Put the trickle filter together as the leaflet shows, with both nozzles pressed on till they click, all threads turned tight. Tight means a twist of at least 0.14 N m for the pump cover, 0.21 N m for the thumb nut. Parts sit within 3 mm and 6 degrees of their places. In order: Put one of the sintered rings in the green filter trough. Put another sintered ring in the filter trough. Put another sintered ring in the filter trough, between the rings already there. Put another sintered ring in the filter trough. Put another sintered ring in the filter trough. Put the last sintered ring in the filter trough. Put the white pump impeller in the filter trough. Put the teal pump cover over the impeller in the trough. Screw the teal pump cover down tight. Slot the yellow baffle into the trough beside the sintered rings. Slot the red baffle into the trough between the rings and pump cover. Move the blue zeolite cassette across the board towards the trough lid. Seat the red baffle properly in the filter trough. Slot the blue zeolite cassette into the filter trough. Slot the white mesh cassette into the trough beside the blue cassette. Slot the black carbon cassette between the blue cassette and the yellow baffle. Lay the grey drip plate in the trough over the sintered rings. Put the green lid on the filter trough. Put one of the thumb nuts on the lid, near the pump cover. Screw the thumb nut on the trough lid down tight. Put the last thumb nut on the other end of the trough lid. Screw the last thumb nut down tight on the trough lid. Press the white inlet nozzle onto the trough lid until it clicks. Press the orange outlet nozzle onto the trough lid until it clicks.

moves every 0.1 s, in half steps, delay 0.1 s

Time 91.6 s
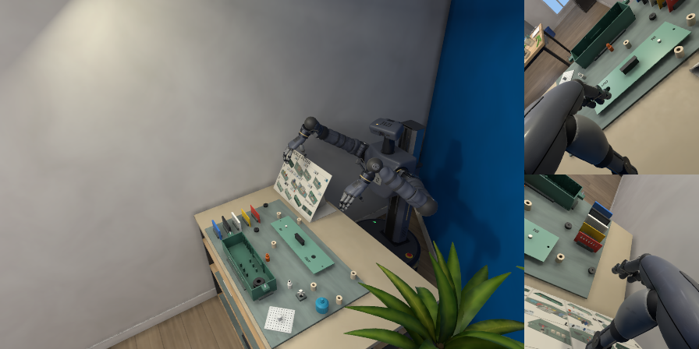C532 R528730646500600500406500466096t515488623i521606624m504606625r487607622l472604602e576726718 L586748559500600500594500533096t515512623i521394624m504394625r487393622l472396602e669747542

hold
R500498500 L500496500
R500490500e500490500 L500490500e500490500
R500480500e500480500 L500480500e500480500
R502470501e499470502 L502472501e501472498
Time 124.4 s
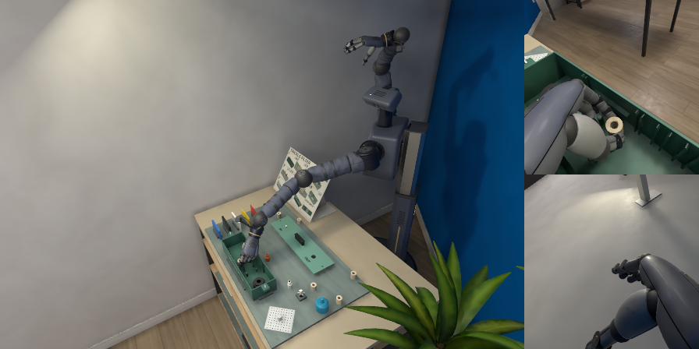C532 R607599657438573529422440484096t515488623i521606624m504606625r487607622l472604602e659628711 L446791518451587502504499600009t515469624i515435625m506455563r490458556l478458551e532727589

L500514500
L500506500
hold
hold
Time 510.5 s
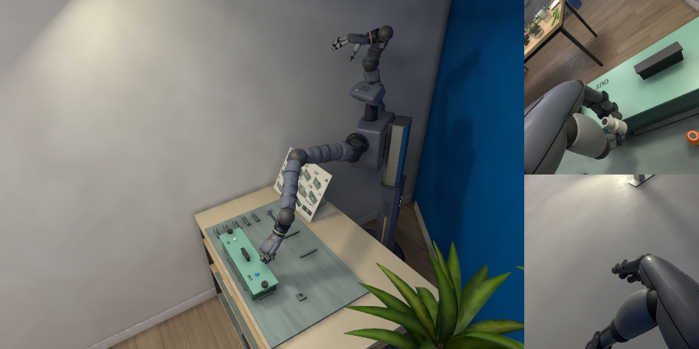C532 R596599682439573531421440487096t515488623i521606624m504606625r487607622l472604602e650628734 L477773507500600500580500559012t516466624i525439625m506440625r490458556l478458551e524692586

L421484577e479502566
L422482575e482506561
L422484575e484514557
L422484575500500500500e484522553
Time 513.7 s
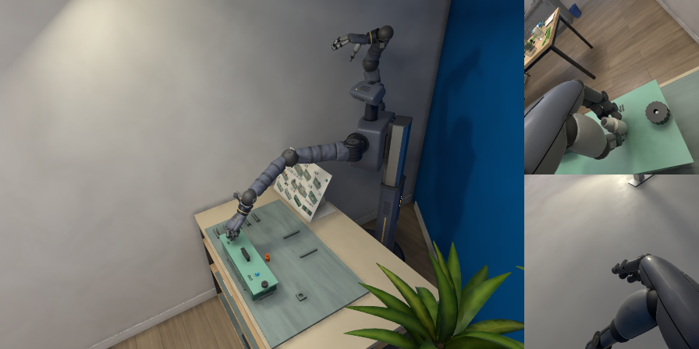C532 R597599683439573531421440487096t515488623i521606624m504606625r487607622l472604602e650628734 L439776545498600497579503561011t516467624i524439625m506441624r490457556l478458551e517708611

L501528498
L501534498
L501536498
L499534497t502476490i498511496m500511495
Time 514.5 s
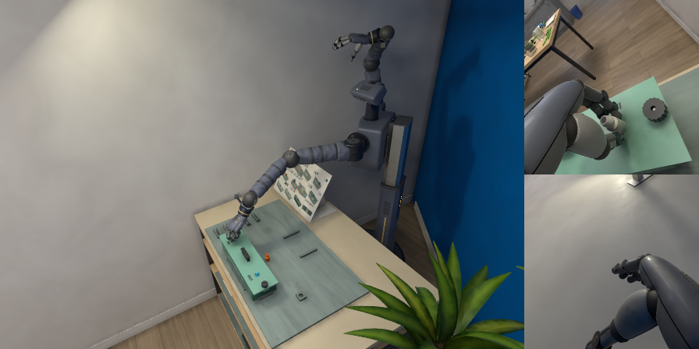C532 R598599683439573531422439487096t515488623i521606624m504606625r487607622l472604602e650628734 L439778545497600496579504561011t516465623i525438625m506441624r490457556l478458551e517710611

L497500498e500488500
L499494497
L499492497
L501490498
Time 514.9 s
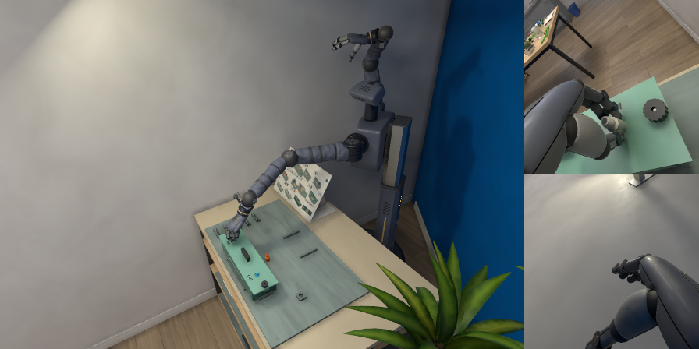C532 R596599682439573531421440487096t515488623i521606624m504606625r487607622l472604602e650628734 L439777545499600497579503561011t516466624i525438625m506441625r490457556l478458551e517707611

hold
L500490500
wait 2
L500494500t501487496i499506499m500506498
L500496500t500499500i500501500m500501500
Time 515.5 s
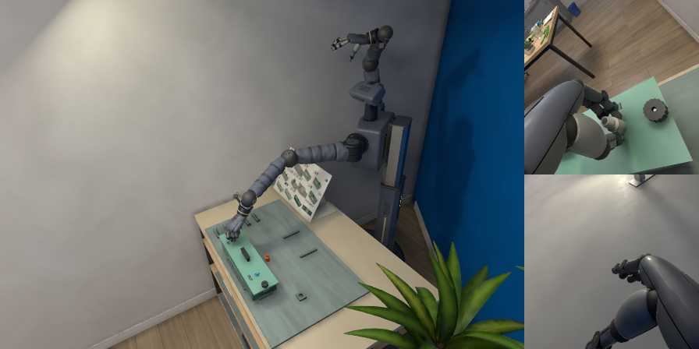C532 R596599682439573531421440487096t515488623i521606624m504606625r487607622l472604602e650628734 L439777545499600497579502561011t516466624i525438625m506441625r490457556l478458551e517707611

Lt500501500i500498500m500498500
Lt500502499i500497499m500497499
Lt500503499i500496499m500496499
L502498501t500505500i500495500m500494500r500501502l500501501
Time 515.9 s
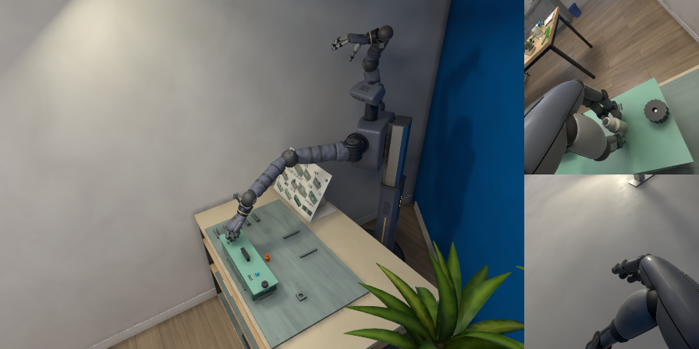C532 R596599682439573531421440487096t515488623i521606624m504606625r487607622l472604602e650628734 L439777545498600497579503561017t516469624i525436625m506438625r490457556l478458551e517708611

L502484501t499505501i499497501r500503503l500500503
L502468501t499503501i499499501r500502506l500501503
L500460500r500501504l501502506
L503460499
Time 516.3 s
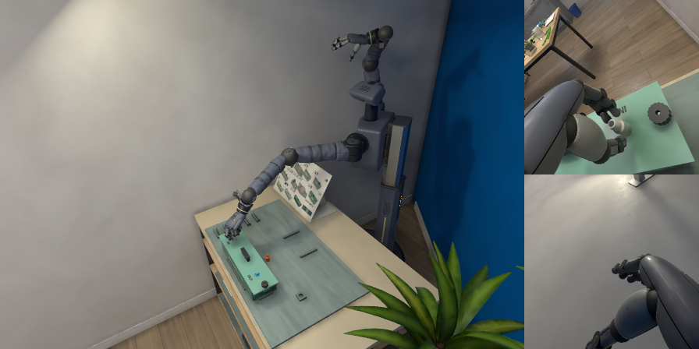C532 R596599682439573531421440487096t515488623i521606624m504606625r487607622l472604602e650628734 L439772545498600497579503561027t516474624i524432625m506433625r490460561l478459554e517705612

L509460496502498501500m501499500r500500502l500500503
L521462491501496503500t500504500i500496500m501496501r500500502l500500502
L549478477502488508500r500500502e505450516
L578500463502480513500i500497500m500497500r500500502e508440511
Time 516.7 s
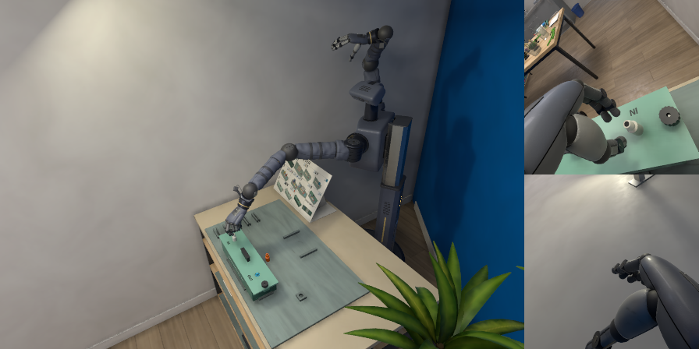C532 R596599682439573531421440487096t515488623i521606624m504606625r487607622l472604602e650628734 L442764543497600498578504563031t515476624i524430625m507431625r490460563l478461559e517700614

L593520456504476514500r500500502
L596530455505476512500r500500502
L596542455505476512500
L592548457503476511500
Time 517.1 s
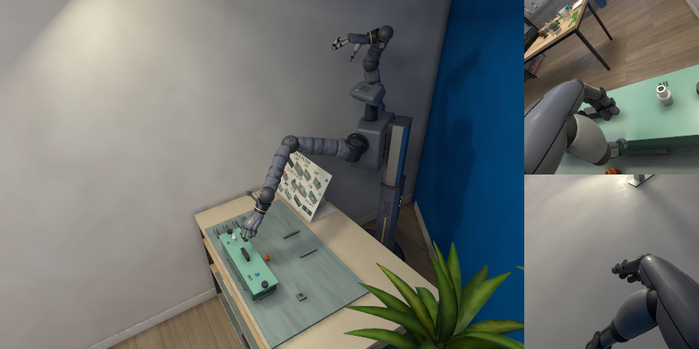C532 R597599682439573531421440487096t515488623i521606624m504606625r487607622l472604602e650628734 L464770533486599500563509577034t515478624i524429625m507429625r490460566l478461559e519688613

L581556461503478511500
L566560468501484510500
L540556481501490507500
L518544492
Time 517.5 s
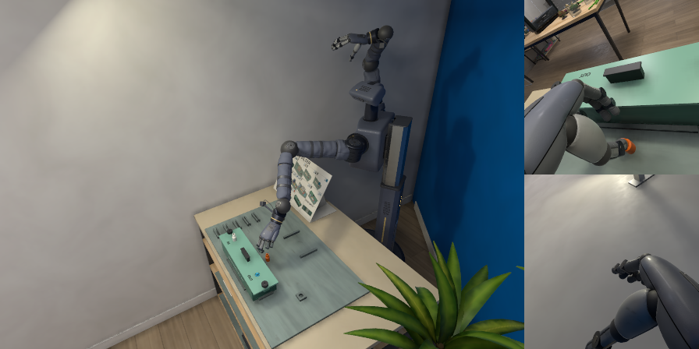C532 R597599683439573531421440487096t515488623i521606624m504606625r487607622l472604602e650628734 L477781526480598499553512584034t515478624i524429625m507429625r490460566l478461559e517695612

L505524498
L502508501
hold
hold
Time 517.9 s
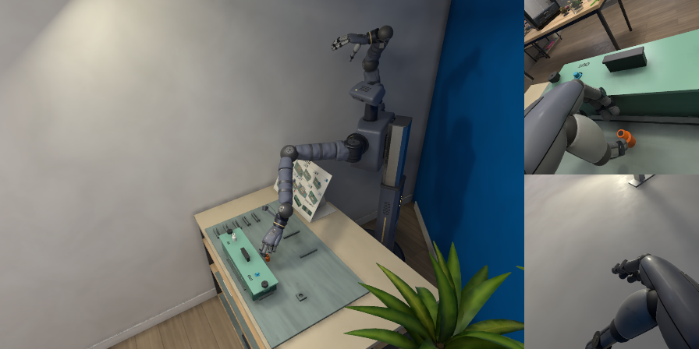C532 R596599682439573531421440487096t515488623i521606624m504606625r487607622l472604602e650628734 L478785526479598499552512584034t515478624i524429625m507429625r490460566l478461559e517701612

hold
hold
L500514500500498500500
L500528500
L501532498
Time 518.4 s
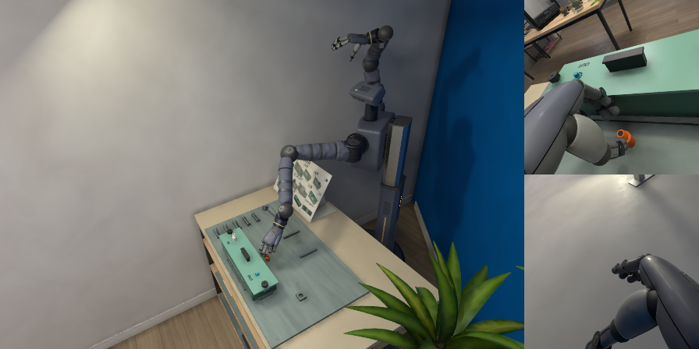C532 R597599683439573531421440487096t515488623i521606624m504606625r487607622l472604602e650628734 L478787526479598499551512585034t515478624i524429625m507429625r490460566l478461559e517704612

L501530498501500498500
L503526499
L502524501t500495500i500504500m500504500
L502524501i500505500m500505500
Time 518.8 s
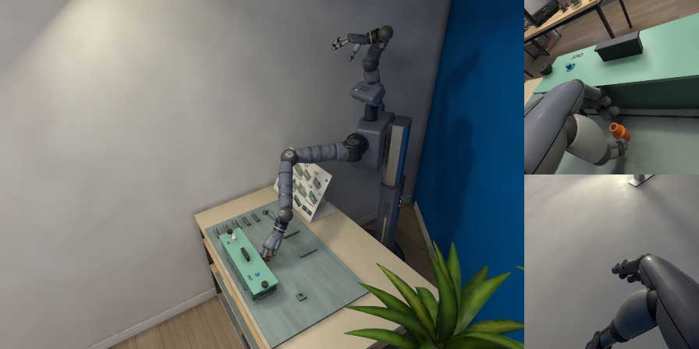C532 R596599682439573531421440487096t515488623i521606624m504606625r487607622l472604602e650628734 L478793526480598499551512585034t515478624i524429625m507429625r490460566l478461559e517707611

L500520500t500495500i500505500m500505500e500514491
L500512500500502500500t499495500i500505500m500505500
L499504502500504500500i500505500m500505500
Lt500496500i500506500m500505500
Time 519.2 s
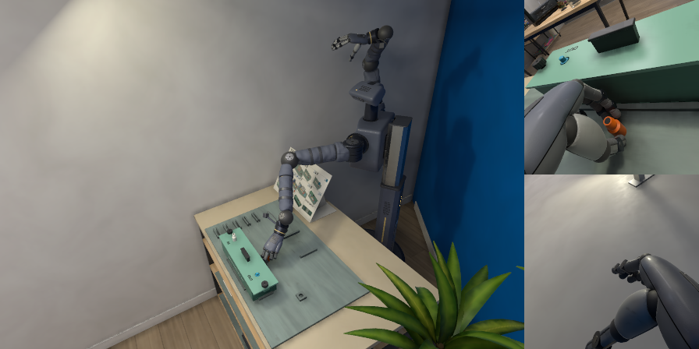C532 R596599682439573531421440487096t515488623i521606624m504606625r487607622l472604602e650628734 L479797526480598499552511585021t515471624i524435626m506435625r490460566l478461559e517711610

Lt500496500i500506500m500505500
Lt500500499i500506500m500505500
L500500500t501495499i499503499m500502499
L500496500t502484495i498506497m499505497r500500498l501500499
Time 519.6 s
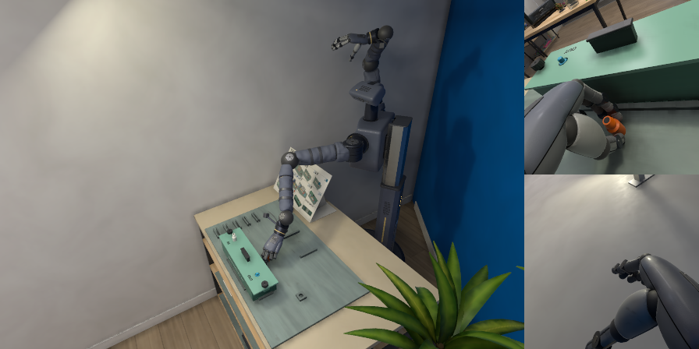C532 R596599683439573531421440487096t515488623i521606624m504606625r487607622l472604602e650628734 L479797526480598499553512584016t515471625i524441626m507440626r490460566l478461559e517711610

L501476498t503474491i498509496m499508495r500500497l501500497
L499450497t503473490i498511496m499511495r500500497
L497424489i498512495r500500497l501500497
L494408474t502476491r500500497e506424481
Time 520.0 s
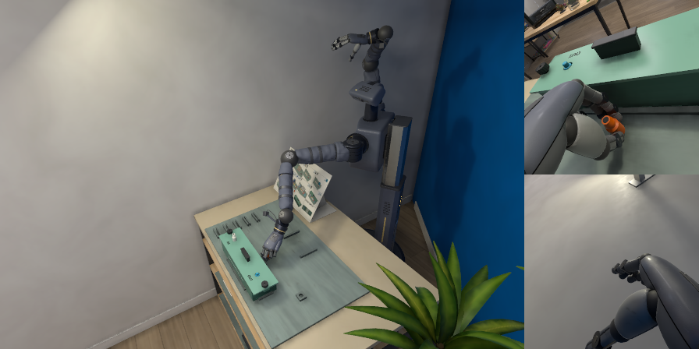C532 R596599682439573531421440487096t515488623i521606624m504606625r487607622l472604602e650628734 L478792525480598499553512584012t515467624i524440625m506440625r490460563l479461557e517707611

L487412449i497513495r500500497l500499498e512430454
L480430425r500500497l500500498e518448430
L476454407500498500500
L472474398r500499497l500499498
